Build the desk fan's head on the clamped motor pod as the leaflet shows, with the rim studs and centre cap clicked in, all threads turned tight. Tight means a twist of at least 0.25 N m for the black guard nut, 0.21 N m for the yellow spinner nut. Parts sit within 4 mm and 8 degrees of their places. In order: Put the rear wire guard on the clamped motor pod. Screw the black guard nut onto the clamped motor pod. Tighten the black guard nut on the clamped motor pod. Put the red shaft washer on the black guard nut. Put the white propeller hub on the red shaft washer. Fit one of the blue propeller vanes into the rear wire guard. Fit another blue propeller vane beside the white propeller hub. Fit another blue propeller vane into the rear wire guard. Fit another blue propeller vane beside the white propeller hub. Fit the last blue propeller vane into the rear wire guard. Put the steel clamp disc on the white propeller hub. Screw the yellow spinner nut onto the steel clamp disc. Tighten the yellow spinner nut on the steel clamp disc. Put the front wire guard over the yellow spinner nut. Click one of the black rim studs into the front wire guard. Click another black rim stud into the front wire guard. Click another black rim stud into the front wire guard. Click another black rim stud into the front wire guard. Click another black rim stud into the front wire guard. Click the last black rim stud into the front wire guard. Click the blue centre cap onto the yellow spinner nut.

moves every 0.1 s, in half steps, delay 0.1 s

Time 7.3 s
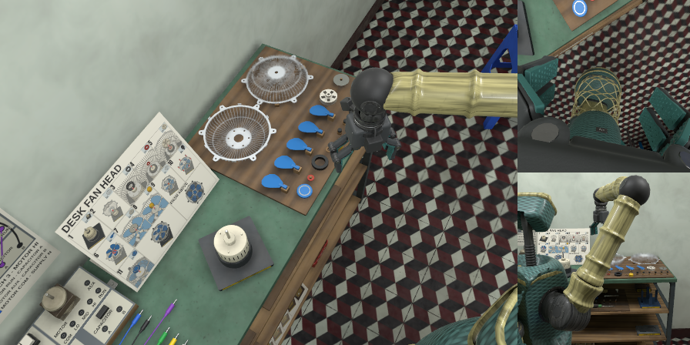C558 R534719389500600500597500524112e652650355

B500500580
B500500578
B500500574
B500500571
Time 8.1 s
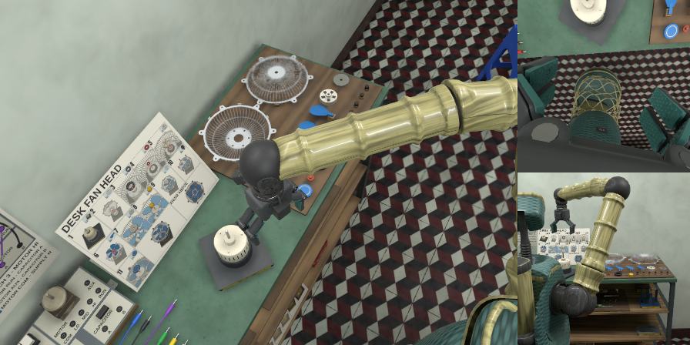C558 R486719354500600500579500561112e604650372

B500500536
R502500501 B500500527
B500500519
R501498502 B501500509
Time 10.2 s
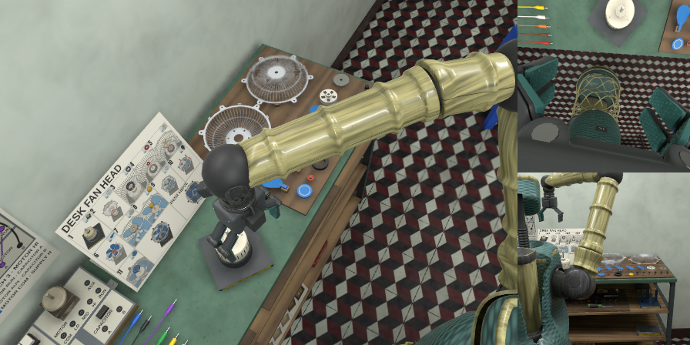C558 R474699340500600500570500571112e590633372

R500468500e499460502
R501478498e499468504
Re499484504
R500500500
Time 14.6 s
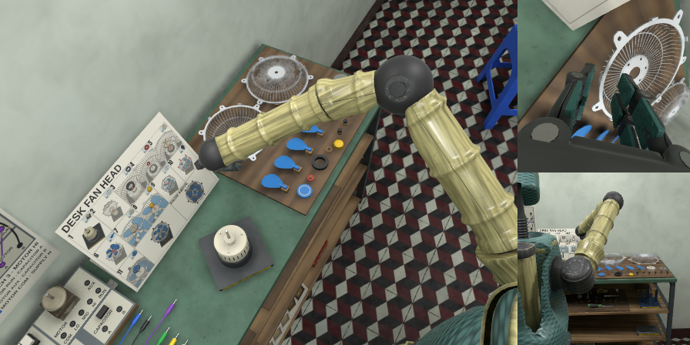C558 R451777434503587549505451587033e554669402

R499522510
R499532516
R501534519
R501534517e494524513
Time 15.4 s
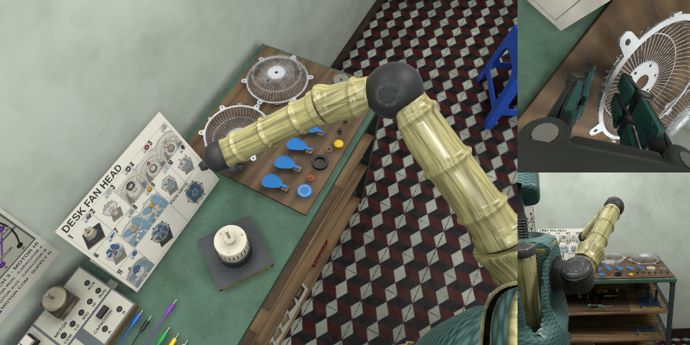C558 R451789440503587549505451587033e552676405

R500498500
R502500501500500500466
hold
hold
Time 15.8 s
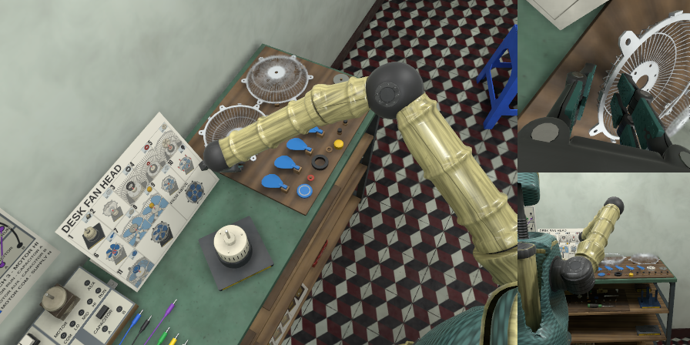C558 R451789440503587549505451587027e552676405

R498498499
hold
hold
hold
hold
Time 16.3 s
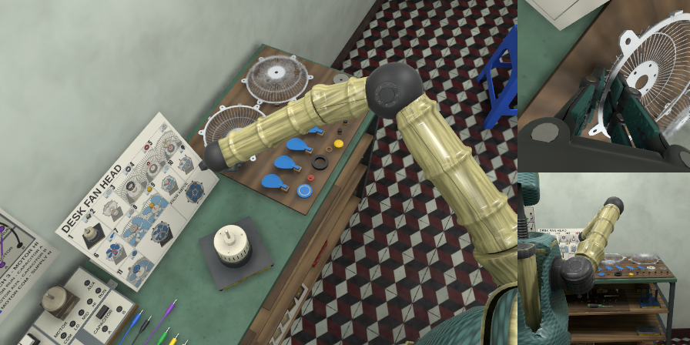C558 R451788440503587549505451587010e552676405

R501480498
R500458492
R498446479500506500500e508472488
R497442462502512499500e498470479
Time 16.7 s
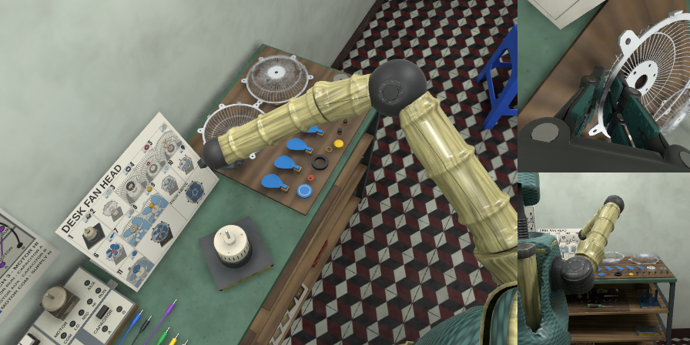C558 R451783439503587549506451587010e553673404

R494438444502516499500
R493432431500518500500
R495430419500522500500
R494436415502524499500e482464455
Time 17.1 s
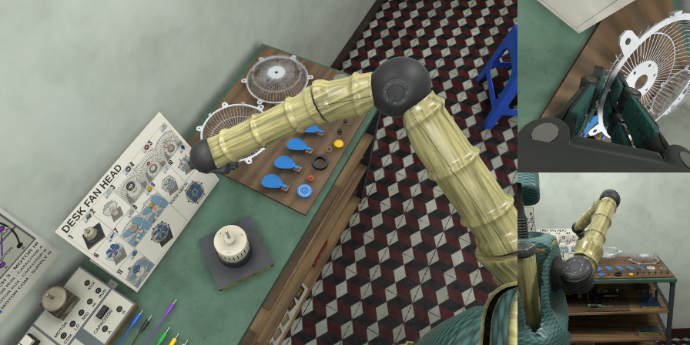C558 R450769427509587548517452586010e552666398

R491446410502524499500e476468453
R491452410501524498500e475470449
R494454407501526498500e474472447
R494454407500526500500e474474447
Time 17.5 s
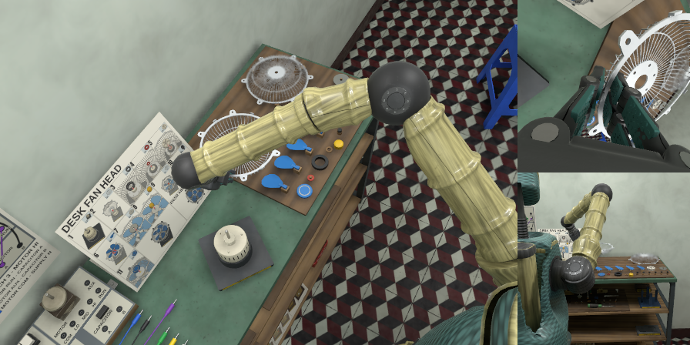C558 R449758408518587545533451581010e548658388

R492454406500526500500e476474447
R494456408501524498500e475480449
R493464425501520498500e479484458
R495476446501514498500e484490470
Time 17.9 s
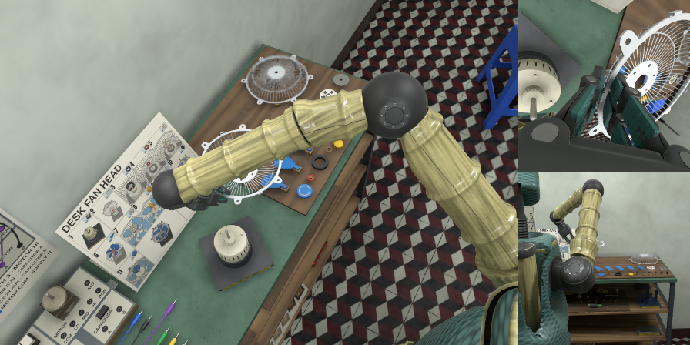C558 R447749388527587541547451573010e543653377

R498488472500508500500
R500496492
hold
R500498500502500499500
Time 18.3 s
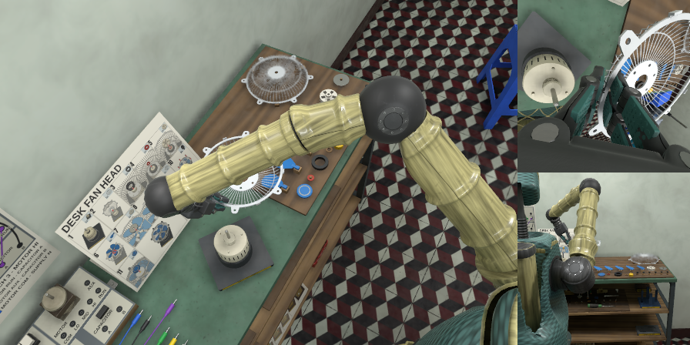C558 R447747383528587539551452571010e541651373

R497498495
R492500471
R485500444502500499500
R479498417e471500458
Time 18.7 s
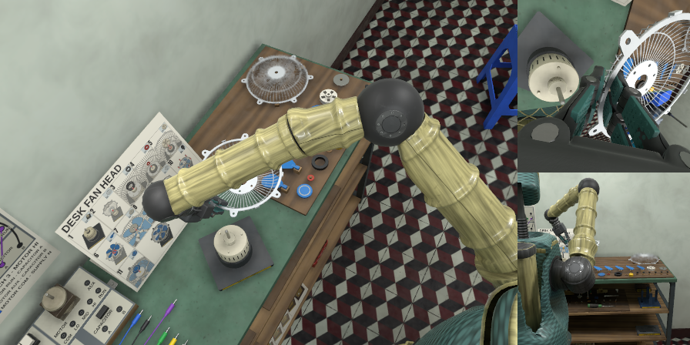C558 R446747379529587540551451571010e540651371

R473498400502498499500e466504452
R474500398e462504445
R473500400501498498500e463504443
R475506409502498499500e463506448
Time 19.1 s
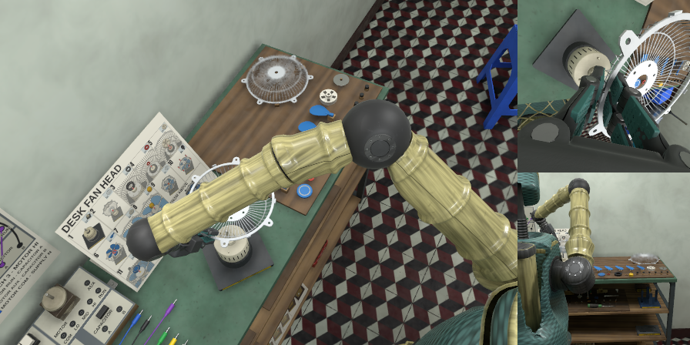C558 R440747358529586541550450570010e533651361

R480516425
R488534457
R495548482
R499552496
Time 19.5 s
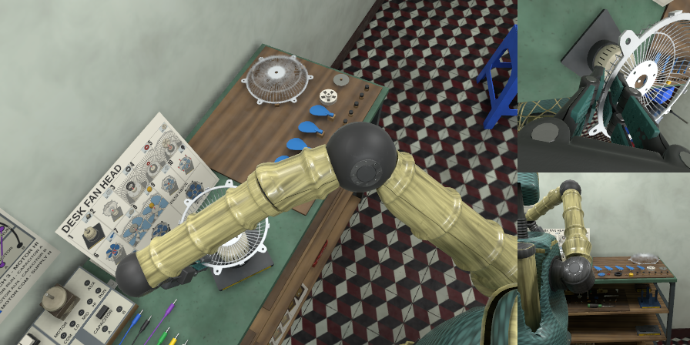C558 R437752345529586542549449570010e526653352

R501544498501500498500e486522506
R501524498e491516508
R501508502e499504504
Re502498501
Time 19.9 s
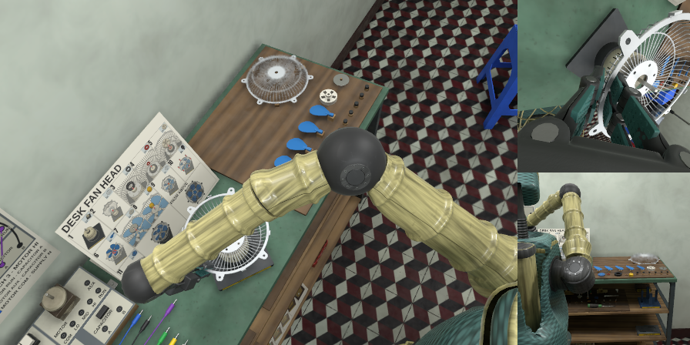C558 R437760344530586542549449570010e523658352

hold
hold
R498500499
R500502500
R501506498
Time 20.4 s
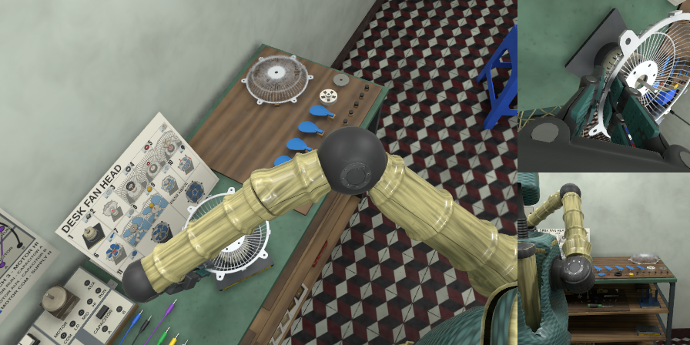C558 R437760345530586542549449570010e523658353

R501508498
R500510500
R500510500
R500510500500500500500
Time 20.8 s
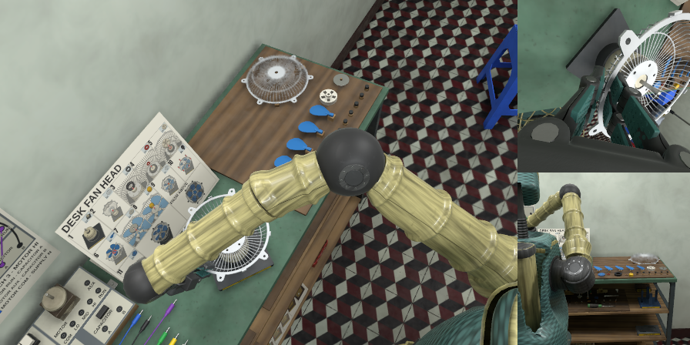C558 R437762345530586542549449570010e522658352

R501508498
R501508498
R501510498
R500510500
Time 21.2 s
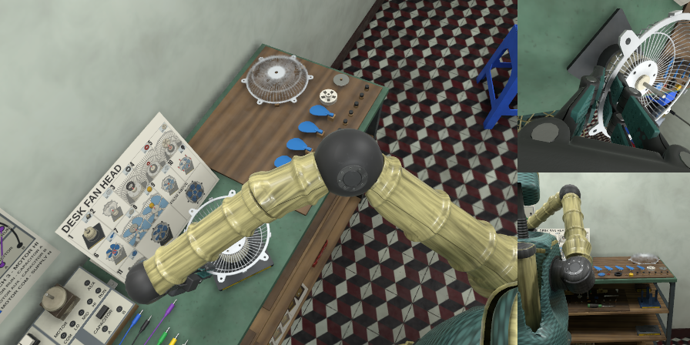C558 R437764345529586542549449571010e522659352

R500510500500500500500
hold
R500498500
R501498498
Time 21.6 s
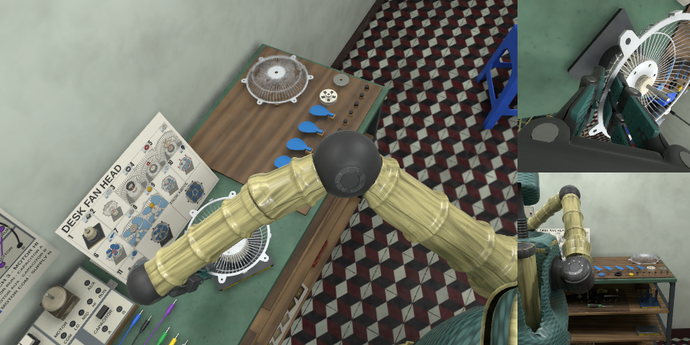C558 R437766345530586542549449571010e521660352

hold
hold
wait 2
R499498498500500500515
R499500498
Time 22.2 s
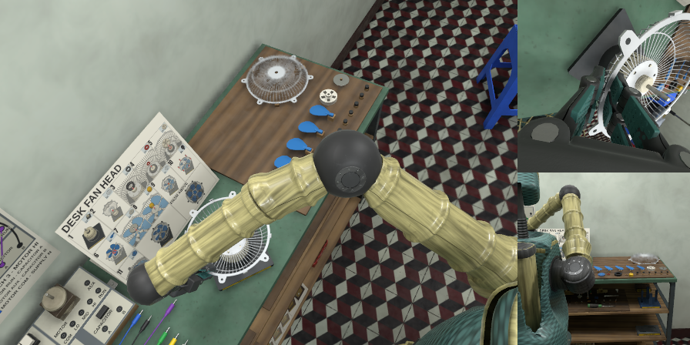C558 R437766345529586542549449571010e521660352

hold
hold
hold
R497486495
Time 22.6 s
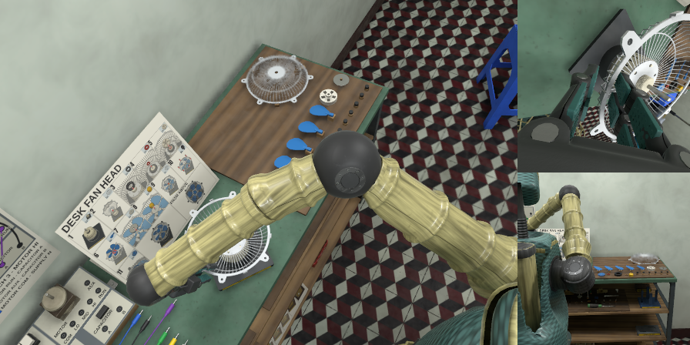C558 R437766344529586542549449571025e521660352

R488464484
R486450477
R489448480500500500537e506486487
R499456496499494502500e516482503
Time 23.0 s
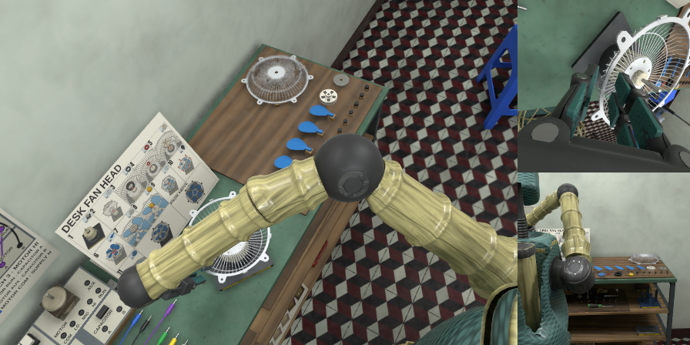C558 R435760342529586542549449571025e522658349

R512464516498488501500
R531470536495476503500
R546472555493462504500e576456568
R559482567491454504500e591460589
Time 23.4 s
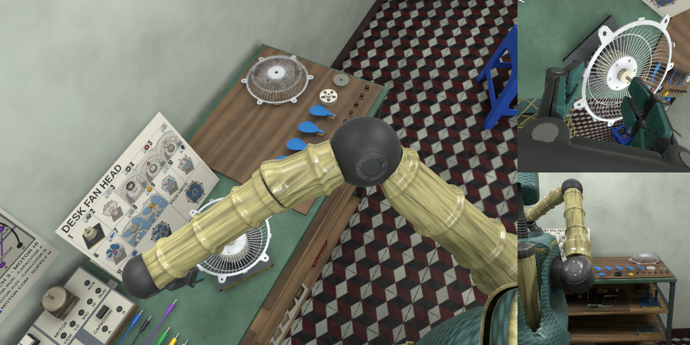C558 R438751346522588543539452578062e528652353

R563490575489452503500e597470595
R563500575487448502500e603482603
R565506577487446500500e608496609
R568508580487446500500e612510610
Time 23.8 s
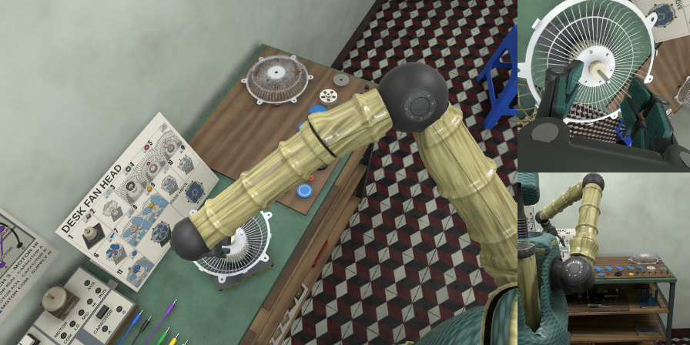C558 R452750362503592540507460591062e549645374

R570510581488446499500e617522612
R570510581488446497500e619534606
R571512579488446497500e617544599
R569516579487446494500e617552593
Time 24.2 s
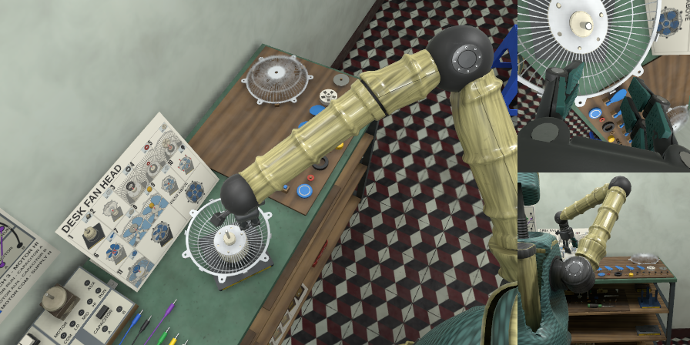C558 R465751378491595531473467591062e575649398

R569520579490446493500e611560583
R569528579490446491500e605568575
R567534576490448491500e594568563
R565540575493448490500e587566553
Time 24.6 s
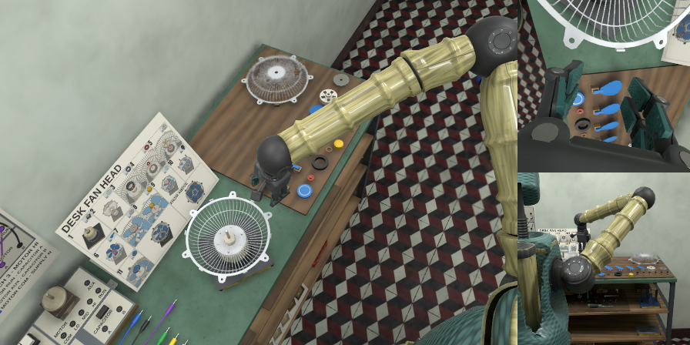C558 R480756395484597518437476574062e599662416

R565546571495450490500e577566543
R565548571495450490500e572566538
R565546571495452488500e564560531
R563548569495452488500e555554525
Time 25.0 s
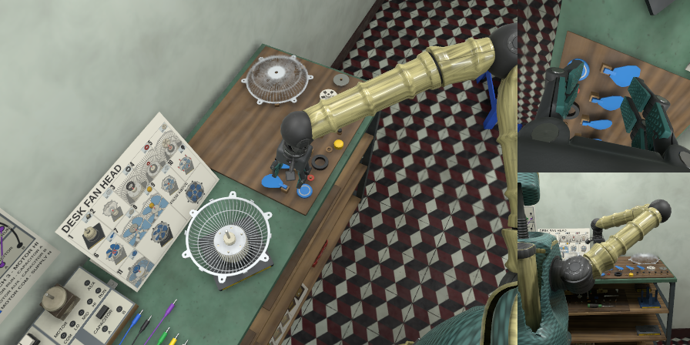C558 R496766413487599506410486541062e617677427

R563550571497450489500e551552519
R565548571500450487500e545546515
R565548571500450487500e542542512
R555542560499458489500e533534510
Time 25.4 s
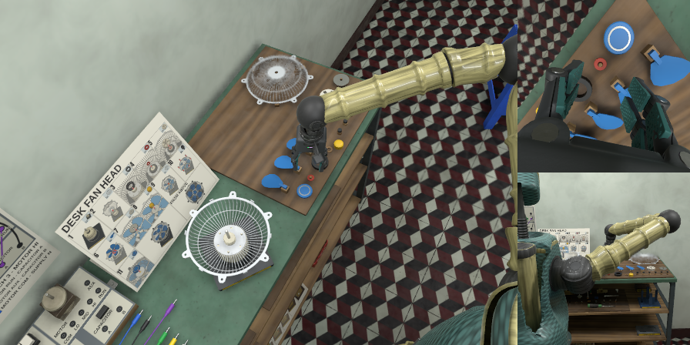C558 R510777429495600500400495505062e629689432

R543532546500468492500e524524505
R526518526502480494500e512510501
R510506509503492497500e504504501
R500498500502498499500
